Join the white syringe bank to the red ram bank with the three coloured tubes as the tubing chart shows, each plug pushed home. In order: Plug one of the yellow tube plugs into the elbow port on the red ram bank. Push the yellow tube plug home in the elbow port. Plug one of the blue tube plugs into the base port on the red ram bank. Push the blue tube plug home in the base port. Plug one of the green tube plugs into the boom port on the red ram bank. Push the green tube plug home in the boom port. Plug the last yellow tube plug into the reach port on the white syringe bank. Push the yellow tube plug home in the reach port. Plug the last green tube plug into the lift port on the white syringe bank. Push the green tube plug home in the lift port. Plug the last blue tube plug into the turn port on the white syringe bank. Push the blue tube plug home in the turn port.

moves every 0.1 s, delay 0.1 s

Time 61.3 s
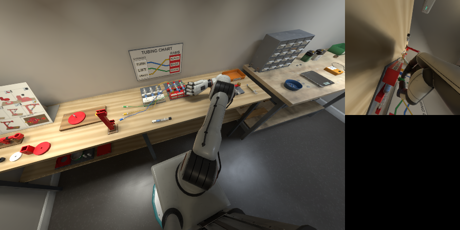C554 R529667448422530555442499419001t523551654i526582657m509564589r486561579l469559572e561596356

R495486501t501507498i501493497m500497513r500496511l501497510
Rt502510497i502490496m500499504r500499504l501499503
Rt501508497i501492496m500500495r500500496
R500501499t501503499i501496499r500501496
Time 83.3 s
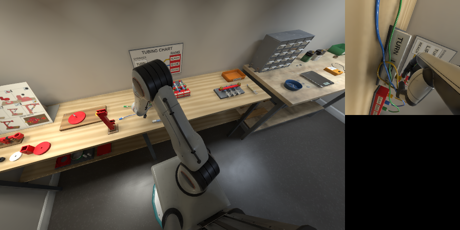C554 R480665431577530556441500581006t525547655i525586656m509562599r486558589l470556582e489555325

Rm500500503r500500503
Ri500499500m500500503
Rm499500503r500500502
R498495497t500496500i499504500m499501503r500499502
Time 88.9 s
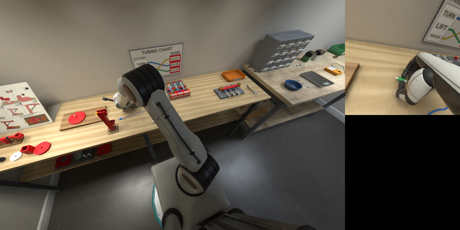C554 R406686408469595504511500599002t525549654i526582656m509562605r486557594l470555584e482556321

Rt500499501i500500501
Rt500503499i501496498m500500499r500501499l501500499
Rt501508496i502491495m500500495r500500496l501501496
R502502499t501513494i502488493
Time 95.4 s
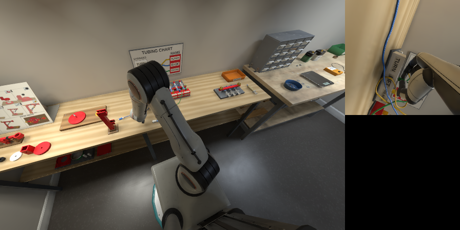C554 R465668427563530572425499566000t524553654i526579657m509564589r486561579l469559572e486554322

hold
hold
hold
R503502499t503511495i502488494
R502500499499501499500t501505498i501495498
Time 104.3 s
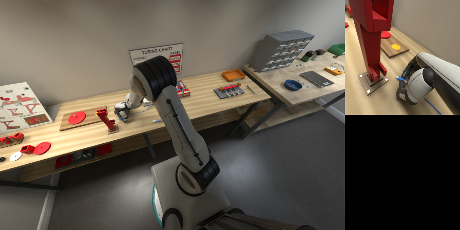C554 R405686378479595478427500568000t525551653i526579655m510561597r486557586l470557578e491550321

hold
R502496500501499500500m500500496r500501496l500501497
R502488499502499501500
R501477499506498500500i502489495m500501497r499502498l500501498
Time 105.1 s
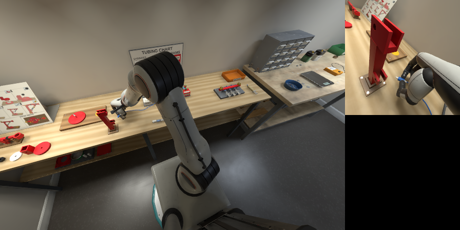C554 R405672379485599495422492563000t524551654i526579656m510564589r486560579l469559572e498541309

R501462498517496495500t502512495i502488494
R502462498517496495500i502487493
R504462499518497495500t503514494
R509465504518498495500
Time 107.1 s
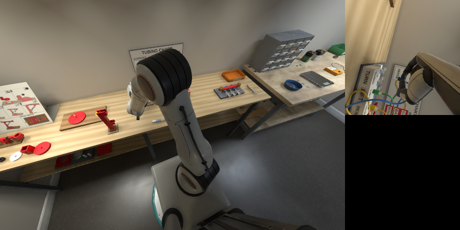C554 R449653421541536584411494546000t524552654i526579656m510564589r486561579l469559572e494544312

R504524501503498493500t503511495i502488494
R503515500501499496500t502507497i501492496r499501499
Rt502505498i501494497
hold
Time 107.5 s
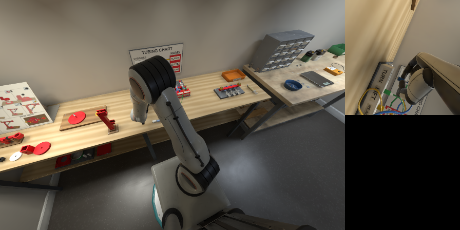C554 R451662422542529586410500544000t525552654i526579657m510564589r486561579l469559572e490548317

R501499500t502506498
hold
hold
hold
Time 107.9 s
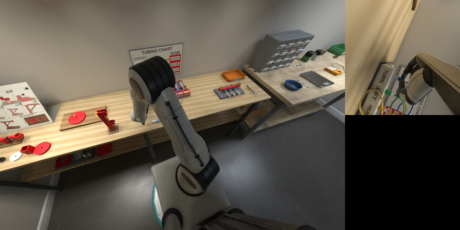C554 R450663422542530586410500544000t525551654i526579657m510564589r485561579l469560572e490549317

hold
hold
R503502500
R504505500
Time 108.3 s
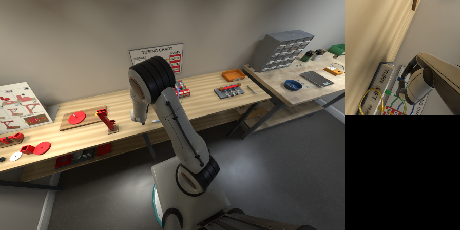C554 R451663422542530586410500544000t525551654i526579657m510564589r485561579l469560572e490549317

R503506500501500500500
R501505499
R501505499
R501503499
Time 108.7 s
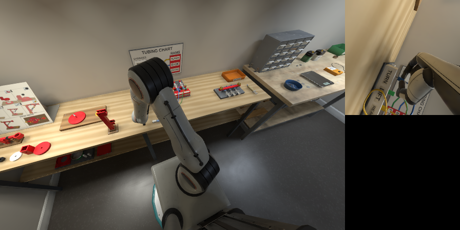C554 R451666422542529586410500544000t525551654i526579657m510564589r485561579l469560572e489551319

R501503499
R501503499
hold
Rt501508497i501492496
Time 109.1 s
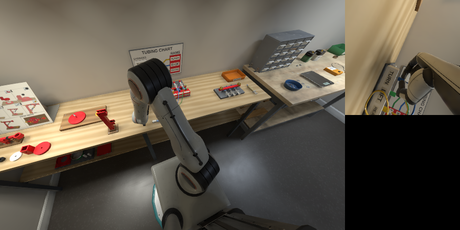C554 R451667422542529586410500544000t525551654i526579657m510564589r485561579l469560572e488551320

R502501500t502509496i502491495
Rt502511496i502490495
Rt502512495i502488494
R502501499t502513495i502487493
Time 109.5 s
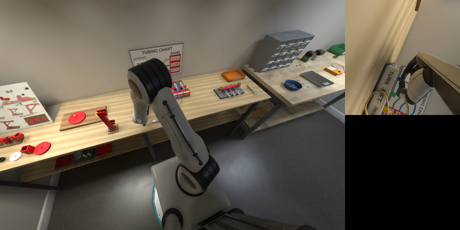C554 R451667423542529586410500544000t525552654i526579657m510564589r485561579l469560572e488551320

R502502499t503513494
R503504499
R503505499
R503506499
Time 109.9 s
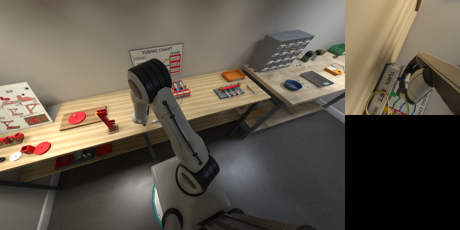C554 R451667422542529586410500543000t525552654i526579656m510564589r485561579l469560572e488552320

R503506500
R504506500
hold
hold
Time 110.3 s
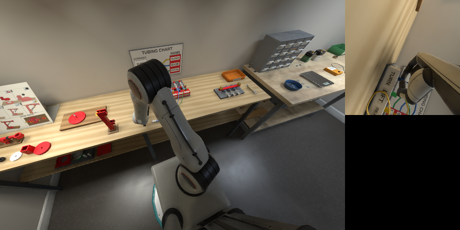C554 R451668423541529586410499543000t524552654i526579656m510564589r485561579l469560572e487552321

R503505499
R503504499t502508497i502491496
R502502499t500501499i500498499
R501500499t500499500i500501500
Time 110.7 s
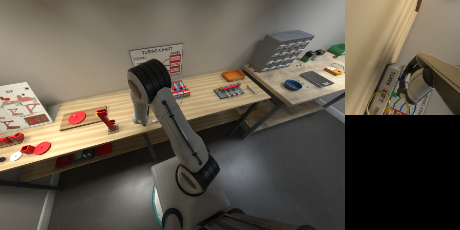C554 R451668422542529586410500544000t524552654i526580657m510564589r485561579l469560572e487552320

R502499499t500499500i500501500
R502495500t501498500i500502500
R503486503t501498500i500502500
R504483504t500504499i500497498m499498516r501496514l501496512
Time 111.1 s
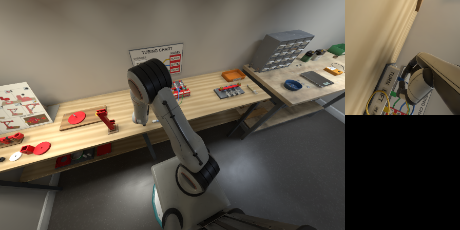C554 R451667422542529586410500544002t524550654i526582657m510564589r485561579l469560572e488551320

R503489502t500507498i501493497m499498511r500496510l502497509
R501498500t501509498i502492497m500500503r500499503l501499503
Rt500499501i500501501m500500502r500500502l501500502
Rt500499501i499501501m500500506r500499505l500499504
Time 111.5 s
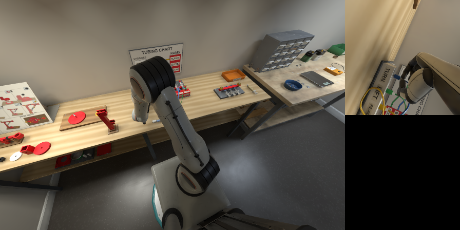C554 R452663424542529586410500544000t524555653i527578655m509562598r486558587l470557579e490549318

Rt501502499i500497499m500500504r500499504l500499503
Rt501505498i501494498m500500496r500501496l501501497
Rm500500495r500500496
Rm500500495r500500496l501501496
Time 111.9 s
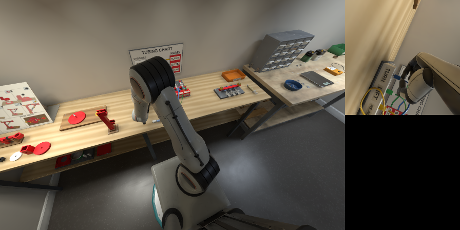C554 R452663423542529586410500544000t525554653i527577656m509561599r486558588l470557580e490549318

Rt501505499i501495498m500500496r500501496l500501497
R502501499m500500496r500501496l500501497
R502503498m500500496r500501496l500501497
R502505498t501506497i501494497m500500496r500501496l500501497
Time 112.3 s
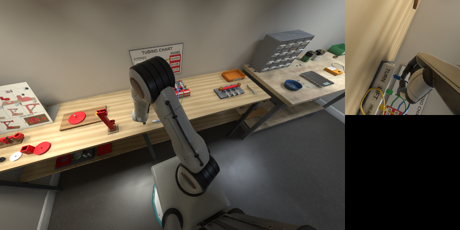C554 R452663423542529586410500544000t524555654i527577656m509561595r486558584l470558576e490549318

R503508498t501507497i501493496m500501496l500501497
R504511499t502509496i501491495r499501497
R505512500t503510496i502490495m500502498r499502498l500501498
R505511499t503511495i502489494
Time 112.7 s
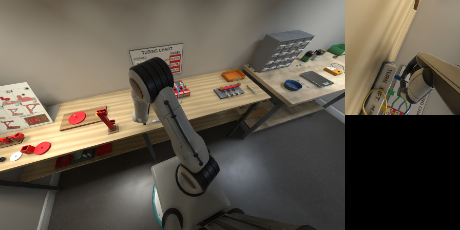C554 R452665424541529587410499543000t522556654i526577656m509563590r486560580l469559573e489551320

R506510497t504512495i503488494
R504507497t504510495i502489494m500500501r500500501l501499501
R502501498t503502498i500497497m500499507r500499502l502497503
R501499499t502493501i499506500m500498512r500498507l501498506
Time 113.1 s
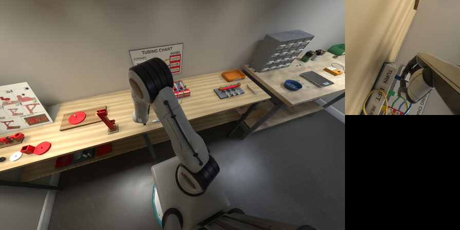C554 R451665423542529586410499544000t522556653i526578656m509563591r486560581l469558573e489550319

R501498499t502490502i499509501m500499509r500497512l501498507
Rt502490502i499509501
Rt500495500i499504500m499500503r500499506l500499502
Rt500499500m499500503r500500503l500500502
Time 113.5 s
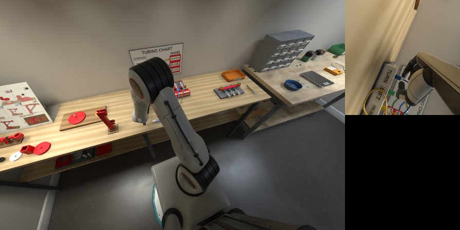C554 R452665423542529586410500544007t525546655i525587657m509562600r486557592l470556580e489550319

Ri500499500m500500503l500500502
R499494496t500495500i500504500m500500503l501500502
R497487491t499489501i499510500l501500502
R494479485t498485502i497514502
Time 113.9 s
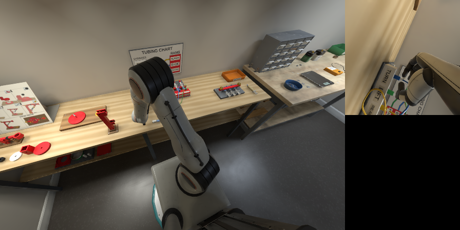C554 R451663421542529586410500543014t524541655i525592657m509562605r486557594l470556583e490548317

R492472480t495487507i497511506l500499502
R491467476i498509507
R491463474i499505505l500500501
R494462474t499499502
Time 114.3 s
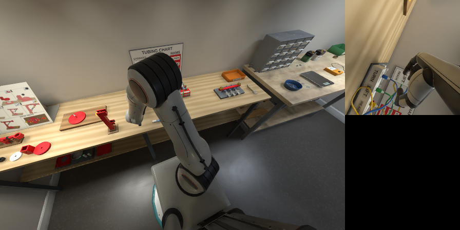C554 R447651413541529586410500543034t520529661i522605663m509562605r486557594l469555584e494542308

R496459474i500500501
R498460475t500499501
R499461476t502499501
R501465479
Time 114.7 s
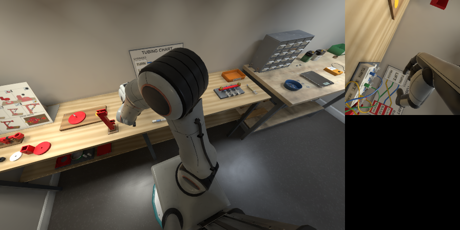C554 R445634402541529587410500543035t519528663i522606665m509562605r486557594l470556585e504534295

R502469483
R502475486
R501481489
R501487493
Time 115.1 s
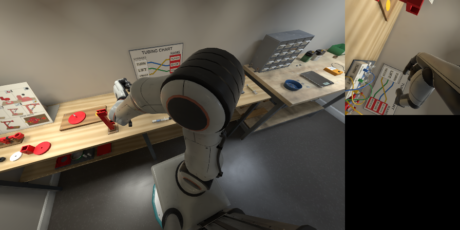C554 R445621394541529586410500543035t521527664i522606665m509562605r486557594l470556585e516530285

hold
hold
hold
hold
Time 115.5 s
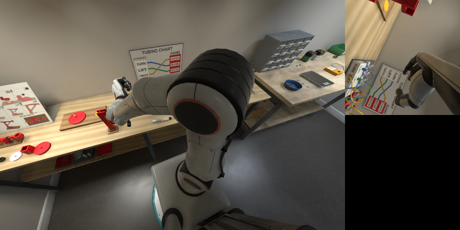C554 R445620393542529586410500543035t521527664i522606665m509562605r486557594l470556585e517530284

hold
hold
hold
hold
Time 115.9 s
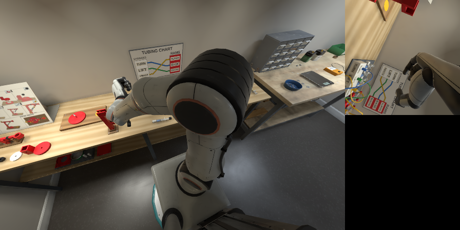C554 R445620393542529586410500544035t521527664i522606665m509562605r486557594l470556585e517530284

hold
hold
hold
hold
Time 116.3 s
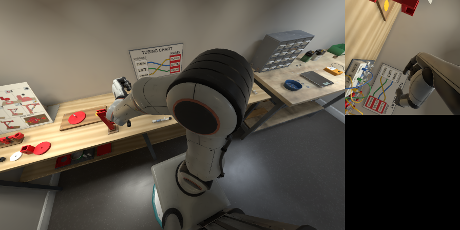C554 R445620393542529586410500544035t521527664i522606665m509562605r486557594l470556585e517530284

done
